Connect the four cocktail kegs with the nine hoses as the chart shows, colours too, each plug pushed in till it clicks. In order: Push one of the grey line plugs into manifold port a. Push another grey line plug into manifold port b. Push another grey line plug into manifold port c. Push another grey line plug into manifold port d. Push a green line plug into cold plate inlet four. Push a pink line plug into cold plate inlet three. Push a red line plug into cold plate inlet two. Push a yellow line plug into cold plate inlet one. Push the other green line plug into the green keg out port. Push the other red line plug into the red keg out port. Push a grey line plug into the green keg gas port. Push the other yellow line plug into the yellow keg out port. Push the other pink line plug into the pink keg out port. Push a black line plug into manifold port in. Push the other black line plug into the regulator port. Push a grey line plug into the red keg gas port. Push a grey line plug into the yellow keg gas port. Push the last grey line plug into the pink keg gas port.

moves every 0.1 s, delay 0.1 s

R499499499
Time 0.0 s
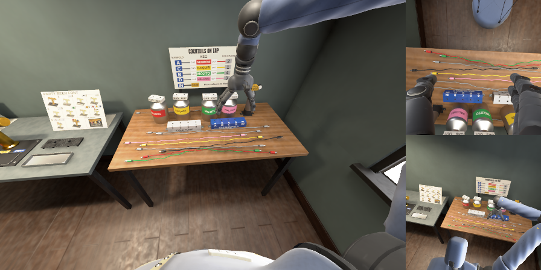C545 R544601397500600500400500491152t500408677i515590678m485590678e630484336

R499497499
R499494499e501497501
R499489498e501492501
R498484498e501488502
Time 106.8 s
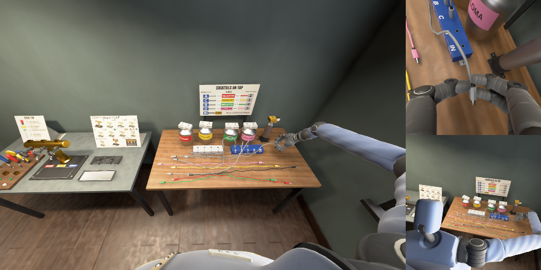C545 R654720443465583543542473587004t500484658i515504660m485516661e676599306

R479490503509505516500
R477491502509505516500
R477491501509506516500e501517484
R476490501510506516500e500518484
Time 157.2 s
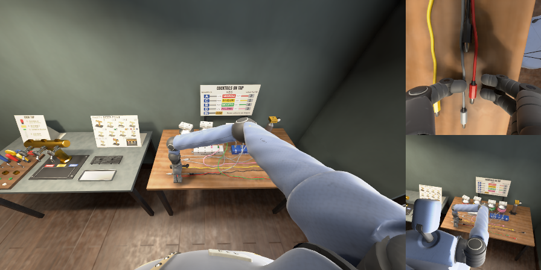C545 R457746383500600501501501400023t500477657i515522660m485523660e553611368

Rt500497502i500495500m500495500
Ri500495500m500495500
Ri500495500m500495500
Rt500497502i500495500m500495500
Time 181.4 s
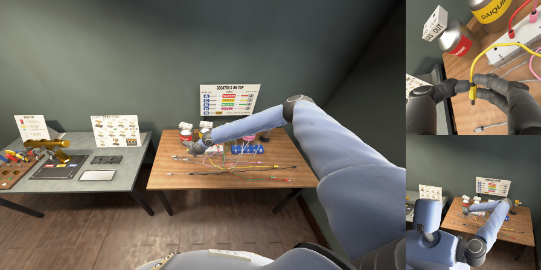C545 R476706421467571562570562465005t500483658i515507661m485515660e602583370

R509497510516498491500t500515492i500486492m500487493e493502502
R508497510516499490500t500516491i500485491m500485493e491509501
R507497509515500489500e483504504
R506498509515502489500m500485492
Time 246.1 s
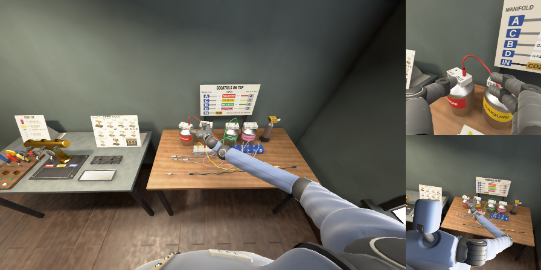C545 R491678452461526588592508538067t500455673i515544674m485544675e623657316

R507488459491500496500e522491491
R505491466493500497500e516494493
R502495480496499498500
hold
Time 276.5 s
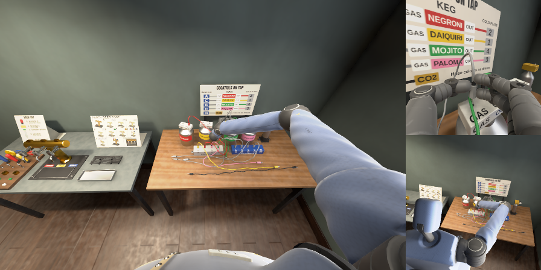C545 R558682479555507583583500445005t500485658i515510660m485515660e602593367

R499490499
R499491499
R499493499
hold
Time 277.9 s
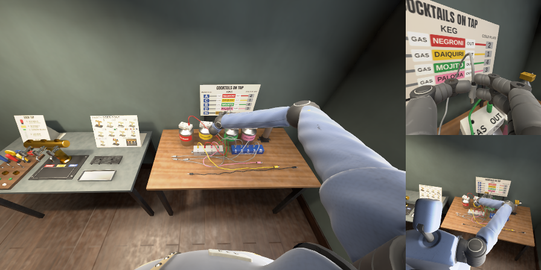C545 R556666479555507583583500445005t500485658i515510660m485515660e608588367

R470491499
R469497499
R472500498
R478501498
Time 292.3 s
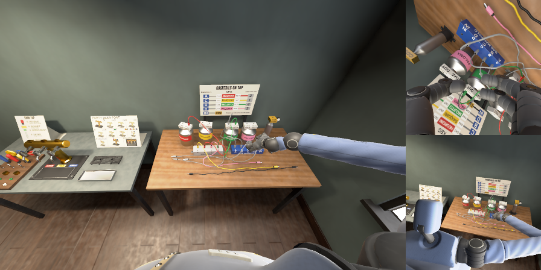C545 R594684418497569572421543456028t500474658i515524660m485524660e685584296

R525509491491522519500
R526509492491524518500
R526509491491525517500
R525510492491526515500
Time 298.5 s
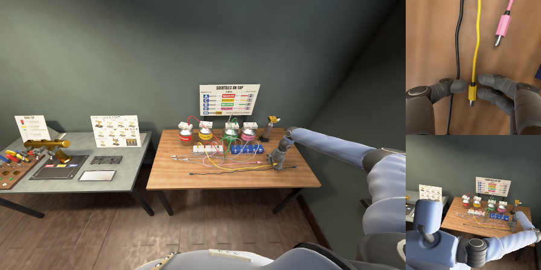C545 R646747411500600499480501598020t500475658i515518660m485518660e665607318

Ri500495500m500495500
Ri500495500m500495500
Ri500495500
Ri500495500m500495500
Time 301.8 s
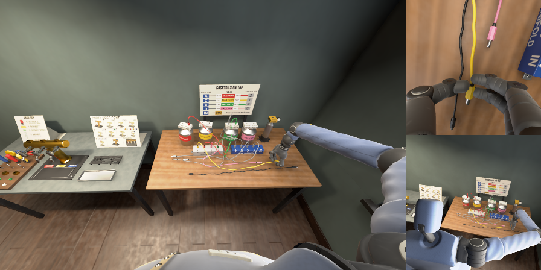C545 R645733410500600503484497599003t500481658i515504660m485510662e672599312

R467459500511511503500
R462463501511512504500
R459467502512512505500t500517491i500487491m500481489
R459470503512512506500
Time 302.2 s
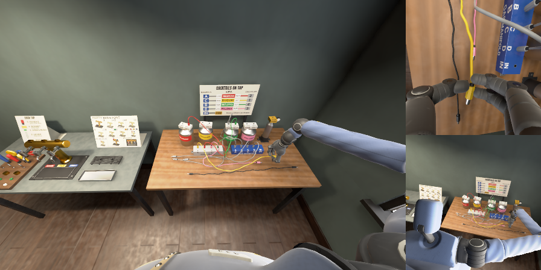C545 R632716412498598520501481598003t500481658i515504660m485510662e680593303

R459473502512512507500
R461473504513512507500e506497489
R461475504513512507500e505498491
R461476504513512507500e503502493
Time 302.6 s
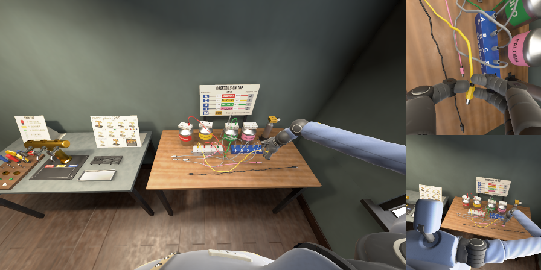C545 R615704414495592538521464591003t500482658i515504660m485510662e683592297

R463479505513511508500e502504493
R464479506513510509500
R464479506512510509500
R464479506513510509500
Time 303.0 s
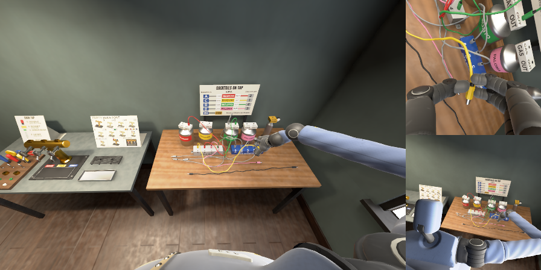C545 R601696416493584553539453579003t500482658i515504660m485510662e683593295

R464480507513510510500
R464481506513509511500
R464481507513508511500
R464482508513507511500e494516501
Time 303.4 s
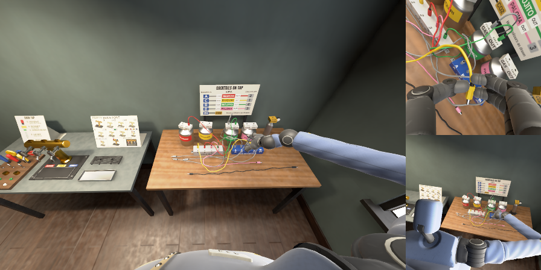C545 R584686420491571570559447561003t500482658i515504660m485510662e682599295

R464483509513507512500e492519503
R463483510513507513500e489524504
R463484510513506513500e486528505
R463485511514505513500e482531507
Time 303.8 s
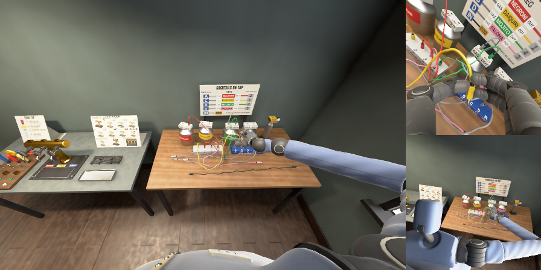C545 R570679424489558581573450546003t500482658i515504660m485510662e678607298

R463486513514504513500e478534509
R463487515514504513500e473537512
R461489516514503513500
R459491518514503513500
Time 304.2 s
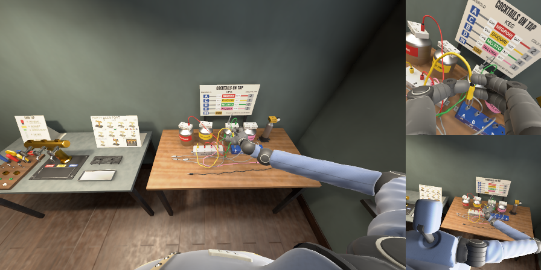C544 R552672431485538591587461531003t500482658i515504660m485510662e668621303

R458492522513502514500e460540517
R459494526513501514500e458536519
R461496532513500514500e455534519
R463499537513500513500e454531520
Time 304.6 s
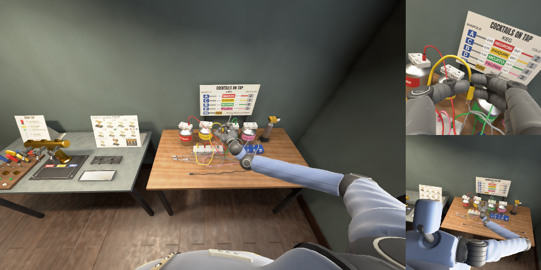C545 R538668439482521596594473523003t500482658i515504660m485510662e652637310

R469500542510500510500e456522523
R474502545506500506500e461513524
R481504548e465506524
R486507549501499500500e469502524
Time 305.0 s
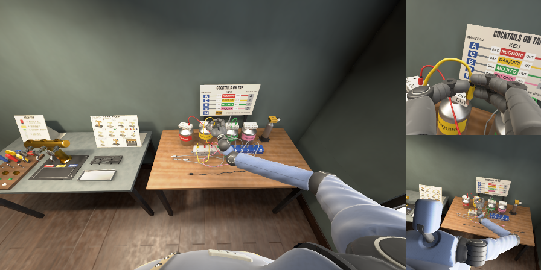C545 R522668459481502598597488519003t500482658i515504660m485510662e633647319

R490508546501499500500e471499523
R492512540e473500520
R493514529e477502514
R495516517499500499500e482503508
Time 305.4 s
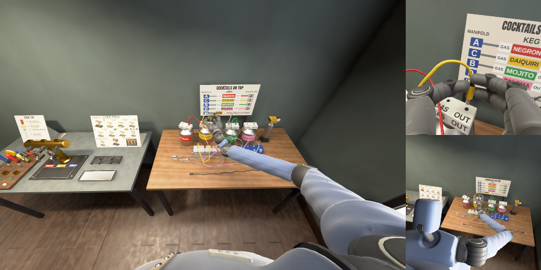C545 R517672479480500598597488520003t500482658i515504660m485510662e620648328

R499510508
hold
hold
R499498499
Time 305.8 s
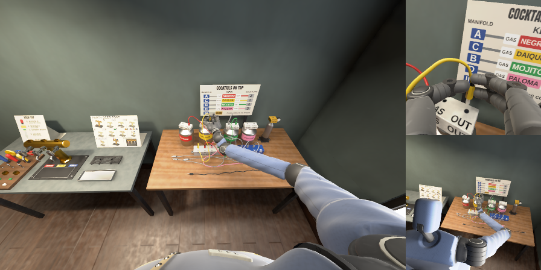C545 R516678484480500598597488520003t500482658i515504660m485510662e616649330

hold
hold
hold
hold
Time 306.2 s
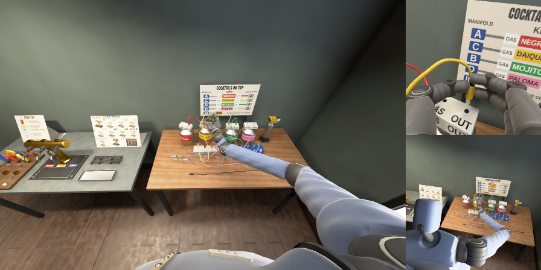C545 R516678484480501598597488520003t500482658i515504660m485510662e616649330

hold
hold
hold
hold
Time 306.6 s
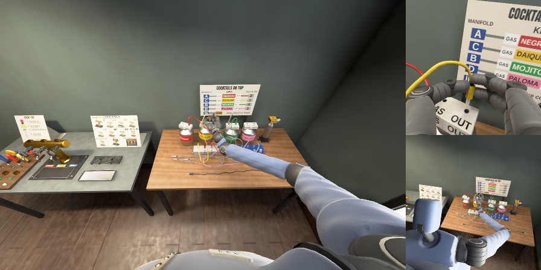C545 R516677484480501598597488520003t500482658i515503660m485510662e616649330

R500505499
R500511499501500500500
R500511499
R499506499
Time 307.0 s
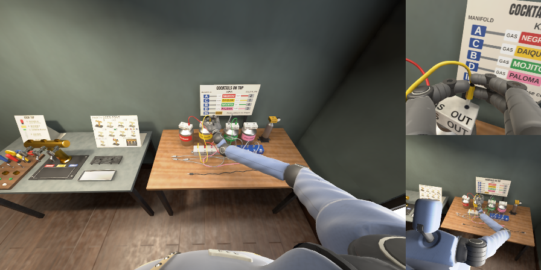C545 R517680484480500598597488520003t500482658i515503660m485510662e615650330

R499505499
R499505498
R499505498
R498506499e496501502
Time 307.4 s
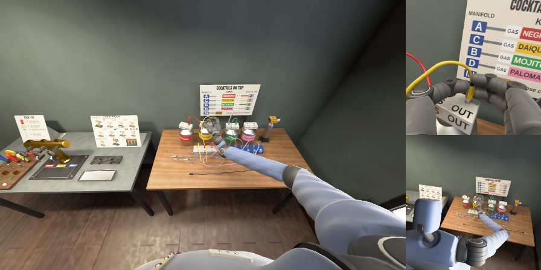C545 R517684484480500598597488520003t500482658i515504661m485510662e613652329

R498508499e495501502
R498508499e495502501
R498509498
R499511498
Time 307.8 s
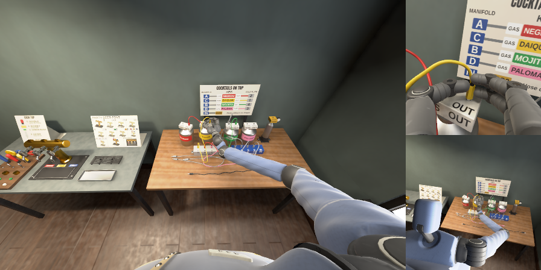C545 R517686484480500598597488520003t500482658i515504661m485510662e612652330

R499510498
hold
R499502499
R499498499
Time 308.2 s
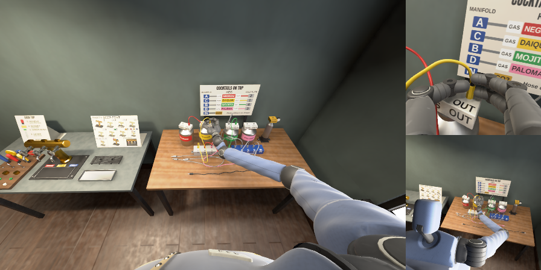C544 R516687485480500598597488520003t500482658i515504660m485510662e611653330

hold
R499498499
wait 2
R499498498t500514494i500490494m500484492
R499498497t500501505i500508505m500502503
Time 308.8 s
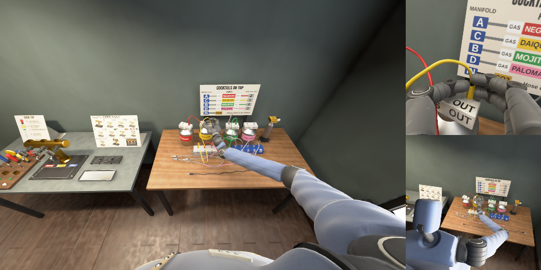C545 R517687484480500598597488520003t500482658i515504660m485510662e612652329

Rt500483513i500530513m500524510
R500498497t500473514i500530512m500527508
R502496490t500471510i500536509m500533508
R504495479t500484504i500520503m500518504e515499492
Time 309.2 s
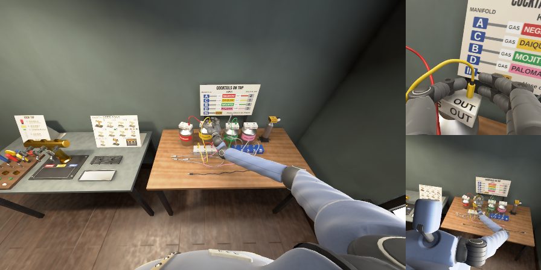C545 R517687483480500598597488520035t500469669i515525671m485527671e612653329

R510492469t500493501i500510501e525497487
R518490463500500500500t500500499e532496481
R524489460496500499500t500502498e541491478
R527487460492500498500t500502499e548484478
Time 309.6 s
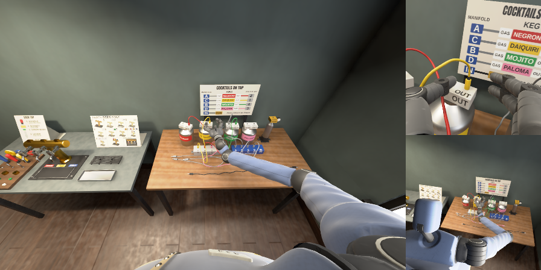C545 R522684471480501598597488520070t500452674i515544675m485545675e623652322

R524486457490500498500e549480478
R518487454488500498500e544479479
R511486452488500498500e539479480
R506486453489499497500e533480482
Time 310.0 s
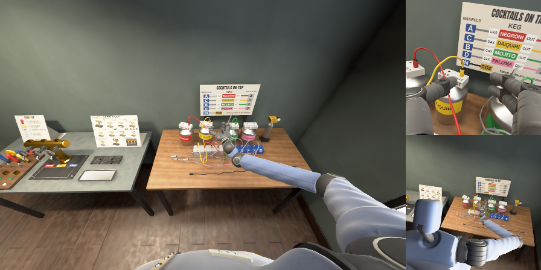C545 R532679453481516597597488521068t500454673i515544675m485545675e643644313

R503489458490499498500e527483485
R502491465493500499500e520487488
R501494480496500499500
R499497494
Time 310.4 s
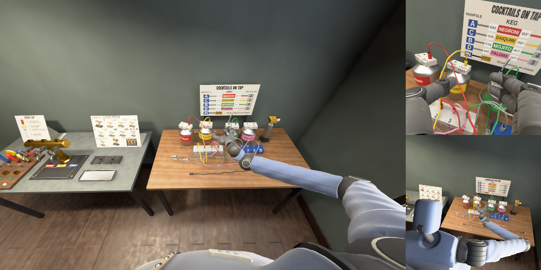C545 R535676437481529594597489523068t500454673i515544675m485545675e654637307

hold
hold
hold
R499498498
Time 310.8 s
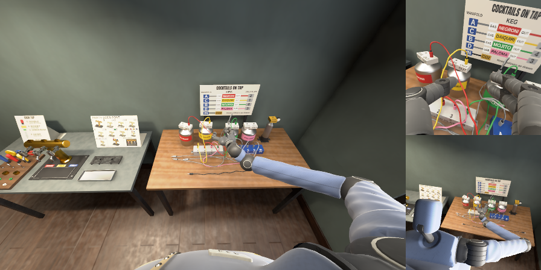C545 R535675434481531593597489523068t500454673i515544675m485545675e655637306

R501498498t500503496i500496494m500495494
R510497497499498497500t500509491i500488486m500488486
R521496497497496494500t500512486m500488486
R533495496495493491500t500510489i500490491m500490491
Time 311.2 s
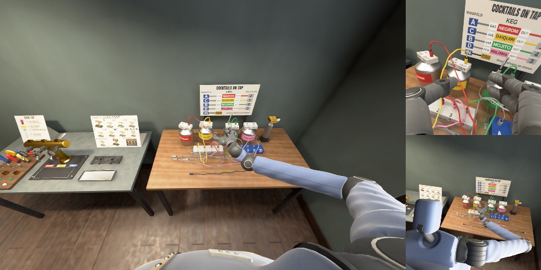C545 R537675433481532593596487524059t500458669i515539669m485539669e657635305

R540496494493491489500t500506494i500491497m500491497e539452487
R543498493492490488500i500494499m500494499e538448487
R542501493491489488500t500502500i500495500m500495500e532452487
R540505493490489487500t500505501e526458488
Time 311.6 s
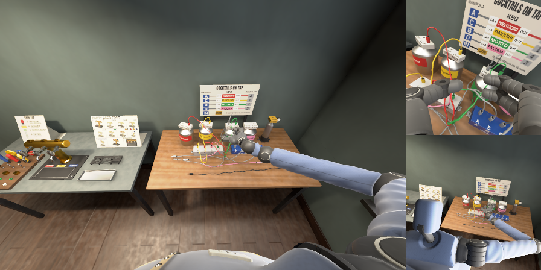C545 R553674432476542587590475537036t500469658i515527660m485527660e671618300

R538507493490489487500t500500499i500497500m500497500e520464490
R536509493490490487500t500503498i500495498m500495498e516469493
R536511492489490487500t500501499i500499499m500499499
R535512492489490487500t500507498i500496498m500496498
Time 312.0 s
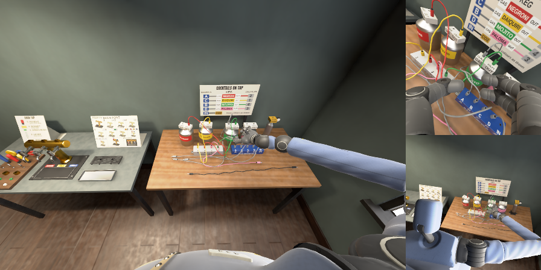C545 R568678429473556579579466551031t500471658i515524660m485524660e680603296

R532512492489490488500t500503501i500502501m500502501
R531514492489491488500
R529516492489491487500t500499502
R527518493489491487500
